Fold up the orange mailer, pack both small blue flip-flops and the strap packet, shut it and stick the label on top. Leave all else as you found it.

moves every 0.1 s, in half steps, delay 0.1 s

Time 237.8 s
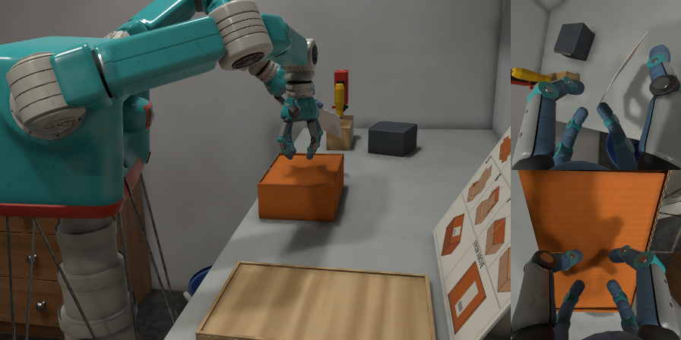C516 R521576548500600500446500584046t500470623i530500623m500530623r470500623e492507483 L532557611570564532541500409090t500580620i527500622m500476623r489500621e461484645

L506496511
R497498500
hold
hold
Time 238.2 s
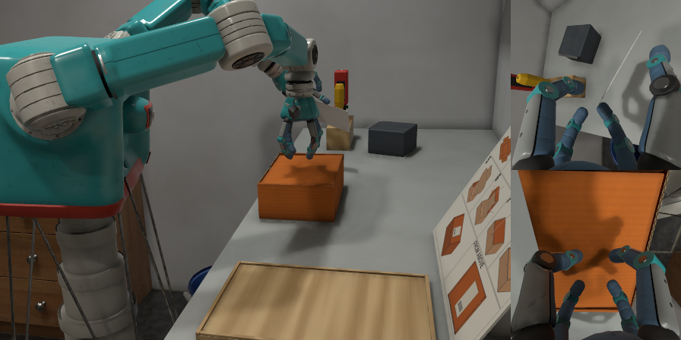C516 R521576548500600500446500584046t500470623i530500623m500530623r470500623e492507483 L536557616570565531540500408090t500580620i527500622m500476623r489500621e458485647

hold
L497496497
hold
hold
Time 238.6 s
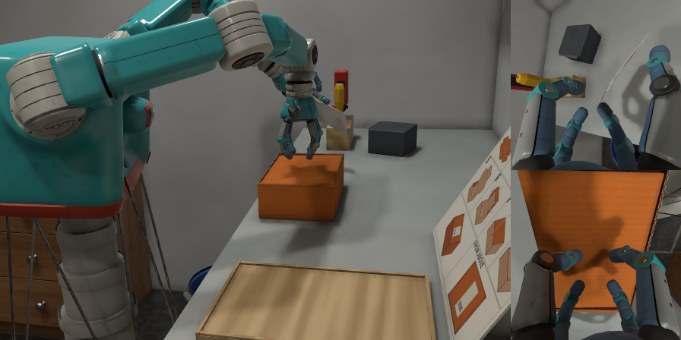C516 R521576548500600500446500584046t500470623i530500623m500530623r470500623e492507483 L535557615570565531540500408090t500580620i527500622m500476623r489500621e458485647

hold
hold
hold
hold
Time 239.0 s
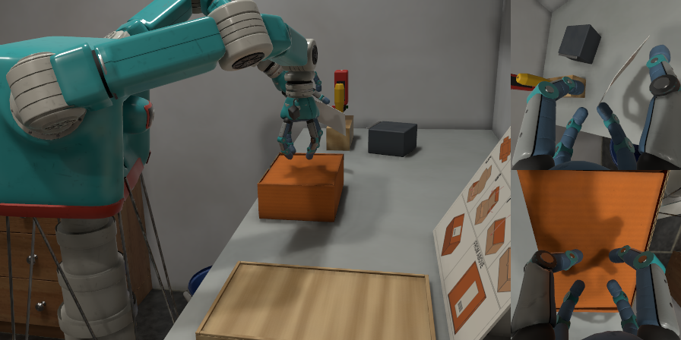C516 R521576548500600500446500584046t500470623i530500623m500530623r470500623e492507483 L535557615570565531540500408090t500580620i527500622m500476623r489500621e458485647

hold
hold
B497500500
B488500500
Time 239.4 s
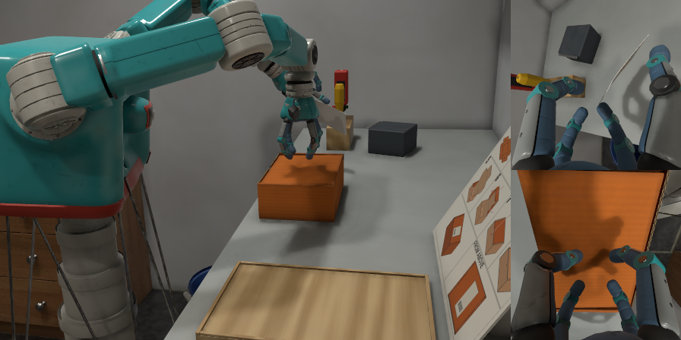C516 R521576548500600500446500584046t500470623i530500623m500530623r470500623e492507483 L535557615570565531540500408090t500580620i527500622m500476623r489500621e459485647

L496496499 B479500500
B478500500
B486500500
L504502501500500500500
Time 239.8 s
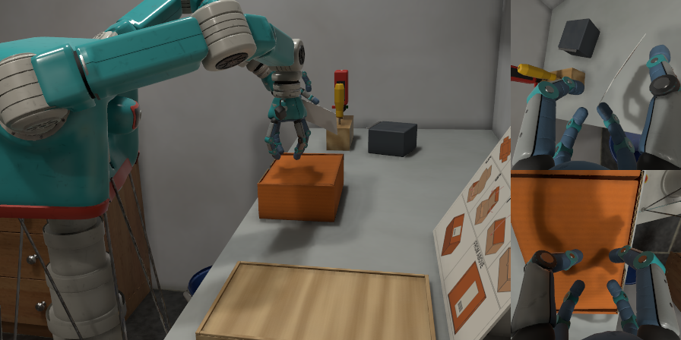C516 R513575548500600500446500584046t500470623i530500623m500530623r470500623e485507482 L527556615570564531540500408090t500580620i527500622m500476623r489500621e451485647

hold
hold
hold
hold
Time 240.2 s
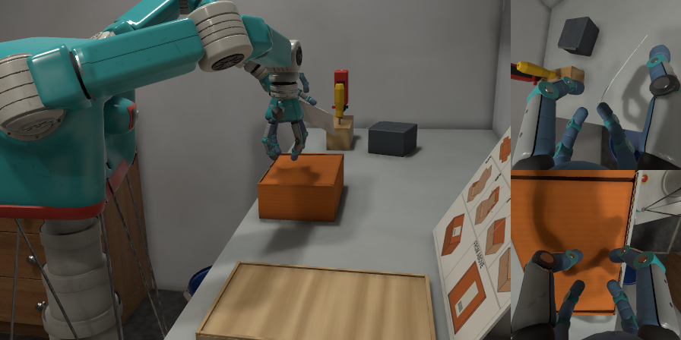C516 R512576548500600500446500584046t500470623i530500623m500530623r470500623e483507482 L527557615570565531540500408090t500580620i527500622m500476623r489500621e450485647

hold
hold
hold
hold
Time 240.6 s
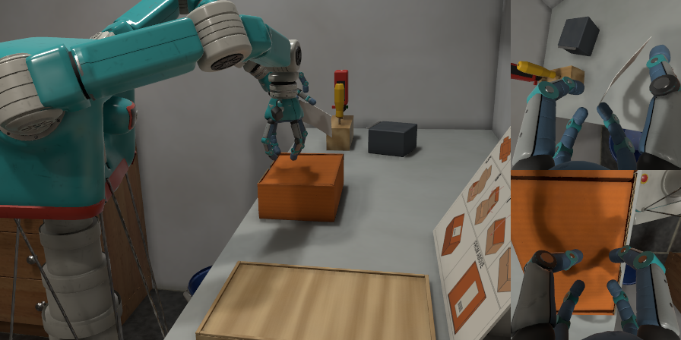C516 R512576548500600500446500584046t500470623i530500623m500530623r470500623e483507482 L527557615570565531540500408090t500580620i527500622m500476623r489500621e450485647

hold
hold
hold
hold
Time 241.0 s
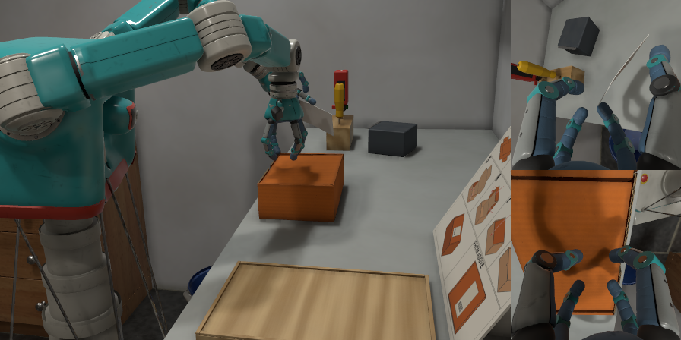C516 R512576548500600500446500584046t500470623i530500623m500530623r470500623e483507482 L527557615570565531540500408090t500580620i527500622m500476623r489500621e450485647

R511486475504500498500t500501500i499500500m500498500r501500500 L491494471501494496500
R525474450510502498500t500506498i490500497m500490497r509500497 L485492442502488494500
R531468437511502496500t500503500i497500500m500497500r502500500 L482490429504488493500
R531470440511500496500t500506499i492500498m500491497r508500498 L483492432504488493500
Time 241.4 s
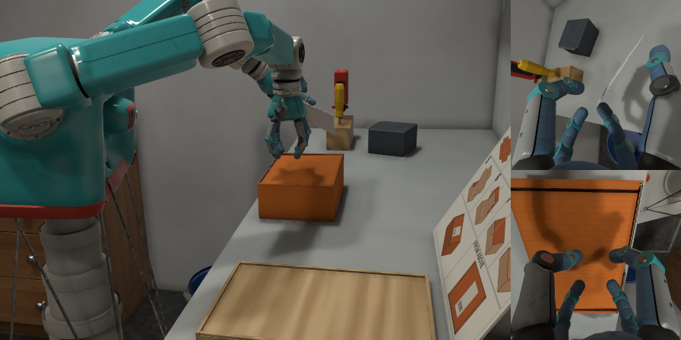C516 R515573543501600504447498584042t500472623i528500623m500528623r472500622e485505476 L525556609570563534544500410090t500580620i527500622m500476623r489500621e454484642

R527468441512502492500t500511496i484500494m500484493r516500494 L481492436504486493500
R527470436515504486500t500499501i502500501m500503501r498500501 L484492433504486493500
R529468433514502483500m500507503 L484494433502486494500
R528468434516502482500r490500504 L483498437502488494500
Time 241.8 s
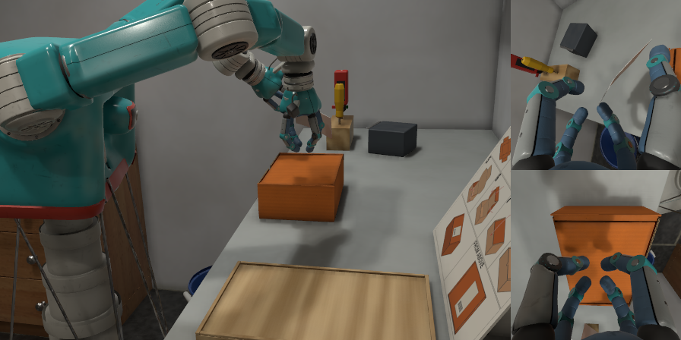C516 R522567529508599513447493585021t500481620i516500619m500516619r483500619e486500458 L522555594570558543553499415090t500580620i527500622m500476623r489500621e465482627

R528468434517504480500 L484500439504488493500
R527472439516504482500 L486500437504488493500
R517480462509502489500 L484502439502488494500
L485504442501488493500
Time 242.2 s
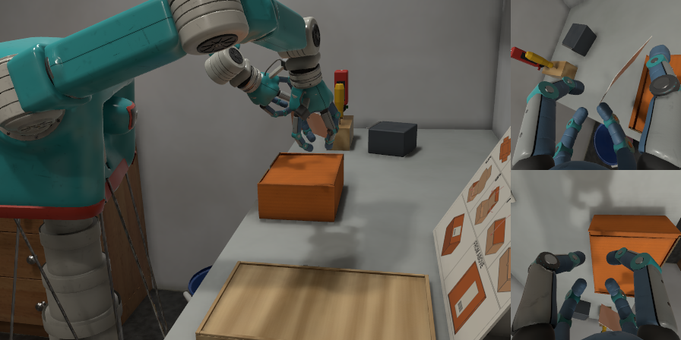C516 R529560515522594525448490585038t500474623i526500623m500526623r474500623e483496439 L519555580568553551560499420090t500580620i527500622m500476623r489500621e472483610

L486506443501488493500
L485506442502490494500e512514423
L484506439504490493500e506510417
L486504440504488493500e495502411
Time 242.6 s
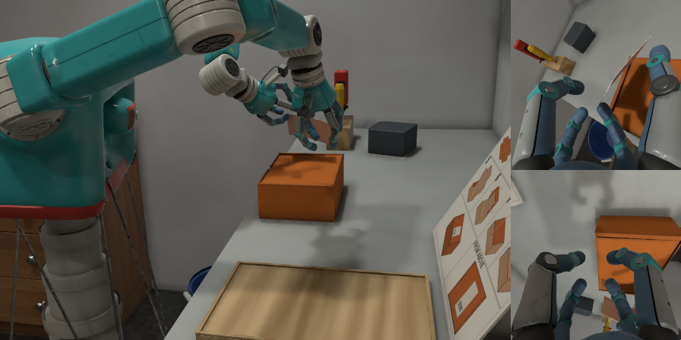C516 R530559514523594526448489585039t500474623i526500623m500526623r474500623e482496437 L516557567566549557567497426090t500580620i527500622m500476623r489500621e476486594

R497498500 L485504442502488494500e496512419
L485506442502488494500e503530436
L486506440502490494500
L488506444502490494500e502540446
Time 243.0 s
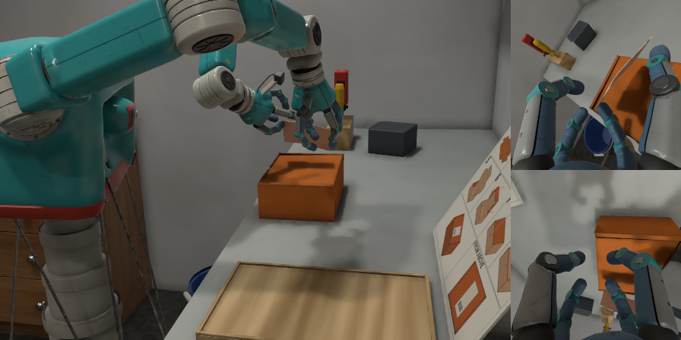C516 R530559514523594526448490585039t500474623i526500623m500526623r474500623e482496438 L512558554562545564573495432090t500580620i527500622m500476623r489500621e476490577

L491502465501494496500
hold
hold
hold
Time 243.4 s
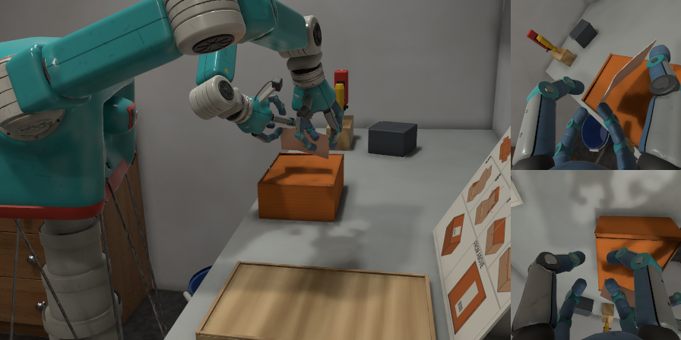C516 R530560514523594526448490585039t500474623i526500623m500526623r474500623e483496438 L511559546560542568576493436090t500580620i527500622m500476623r489500621e476495569

hold
hold
L499496502
L499496502
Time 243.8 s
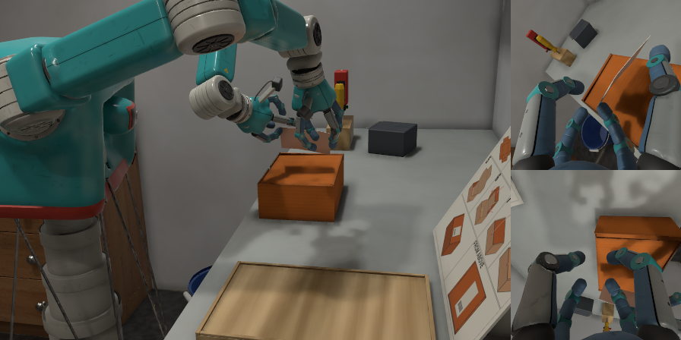C516 R530560514523594526448490585039t500474623i526500623m500526623r474500623e482496438 L511559546560542567576493436090t500580620i527500622m500476623r489500621e476495569

L499496502
hold
hold
hold
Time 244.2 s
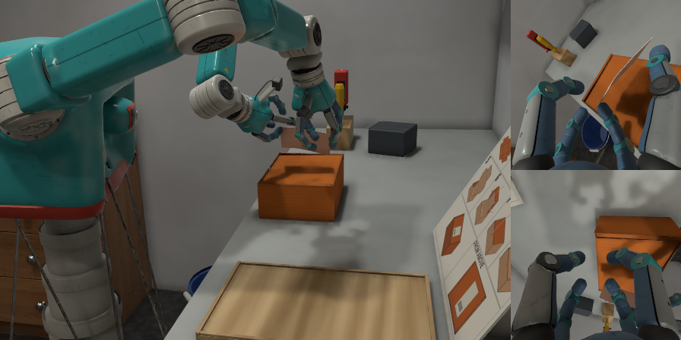C516 R530560514523594526448490585039t500474623i526500623m500526623r474500623e483496438 L511559547561542567576493436090t500580620i527500622m500476623r489500621e476495570

hold
L499512502
L497528500e511532499
L498534499e513538498
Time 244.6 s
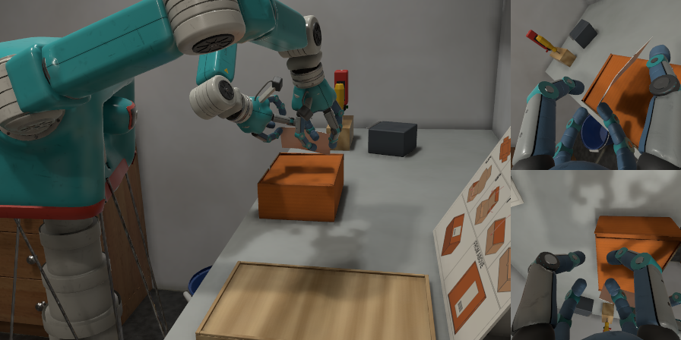C516 R530559514523594526448490585039t500474623i526500623m500526623r474500623e482496438 L511560547560542567576493436090t500580620i527500622m500476623r489500621e476495570

L498534499e508532494
L497528495e507530492
L495524490e507532492
L495520488e505530494
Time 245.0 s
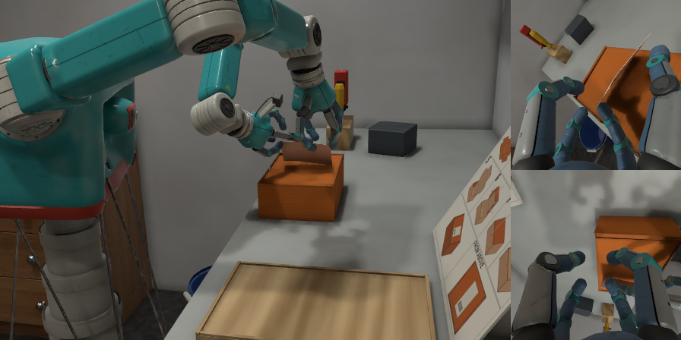C516 R530559514523594526448490585039t500474623i526500623m500526623r474500623e482496437 L511568546560542568576493436090t500580620i527500622m500476623r489500621e478503569

L496518486e505534494
L495514488e505532497
L495510490e505524497
L497510492
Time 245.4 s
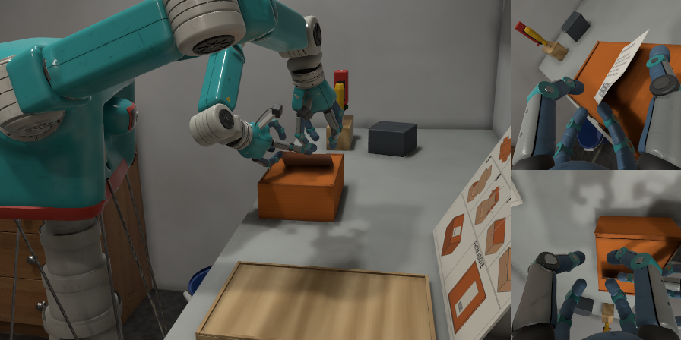C516 R530560514523594526448490585039t500474623i526500623m500526623r474500623e483496437 L510573544560542568576494436090t500580620i527500622m500476623r489500621e480510567

L498510493
L498506496
hold
hold
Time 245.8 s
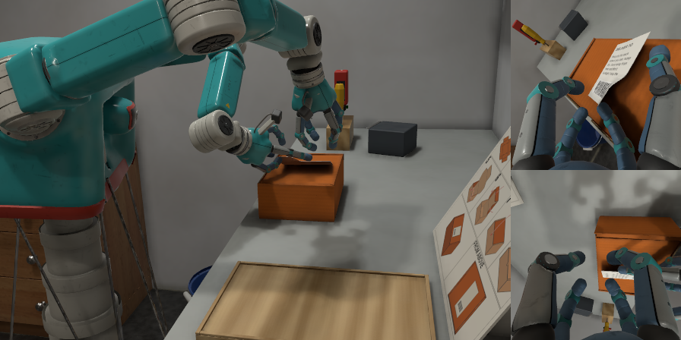C516 R530560514523594526448490585039t500474623i526500623m500526623r474500623e483496438 L510575542560542568576494436090t500580620i527500622m500476623r489500621e480513566

hold
hold
Re504514495
Re508530491
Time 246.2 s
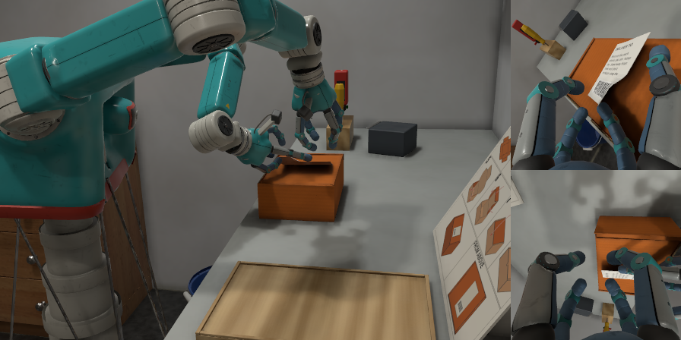C516 R530560514523594526448490585039t500474623i526500623m500526623r474500623e483496438 L510575542561542568576494436090t500580620i527500622m500476623r489500621e480513566

R501500508
R504504538497498503500e515520537
R506508566495498506500
R507514575495498506500
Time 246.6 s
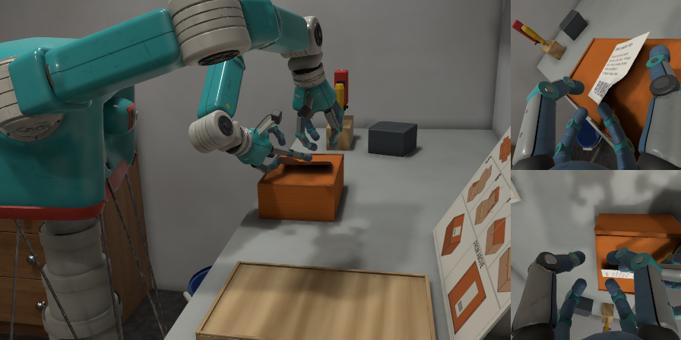C516 R531560517522594525448490585039t500474623i526500623m500526623r474500623e485501440 L510575542561542568576494436090t500580620i527500622m500476623r489500621e480512566

R508514573495498506500
R505514571493498508500
R500520567491498508500
R496530560486498509500
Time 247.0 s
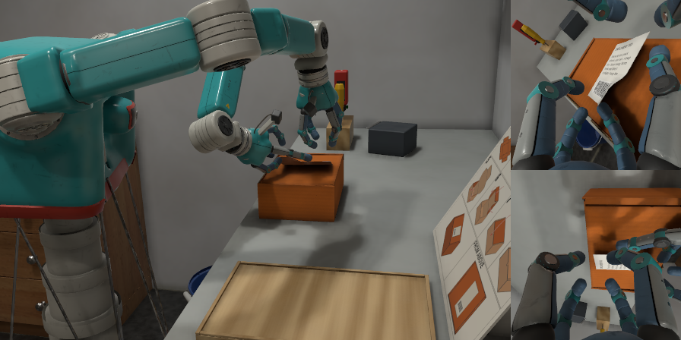C516 R532564533516596521447490584039t500474623i526500623m500526623r474500623e488506459 L510575542561542568576494436090t500580620i527500622m500476623r489500621e480512566

R492538549485500511500
R493540536485500511500
R493538523485498511500
R494534510485498511500
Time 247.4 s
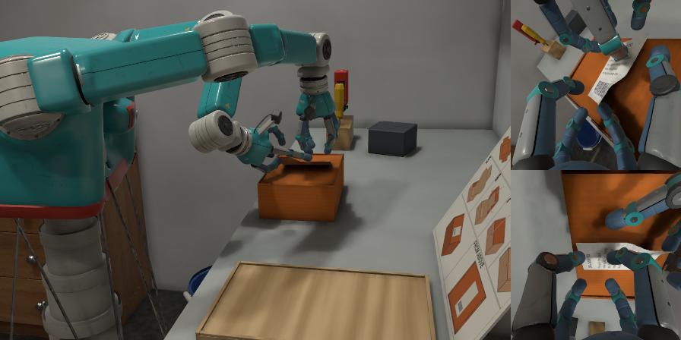C516 R531573544507599511447495585039t500474623i526500623m500526623r474500623e486513479 L510575542560542568576493436090t500580620i527500622m500476623r489500621e480512566

R493532505488500508500
R495526503493500505500
R497522500
R498522499
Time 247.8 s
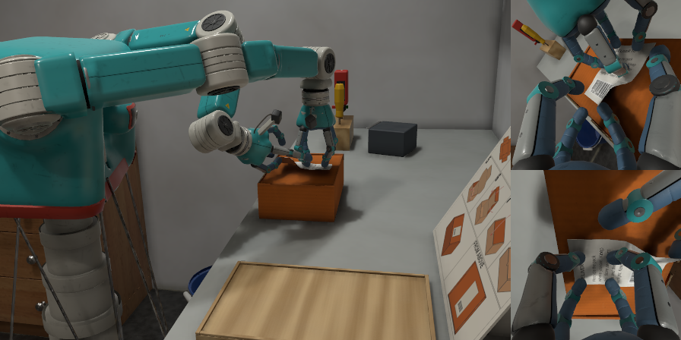C516 R530581546500600502447499585039t500474623i526500623m500526623r474500623e482520490 L510575542560542568576493436090t500580620i527500622m500476623r489500621e480512566

R498518499
R498514499t500499500
Rm500501500
hold
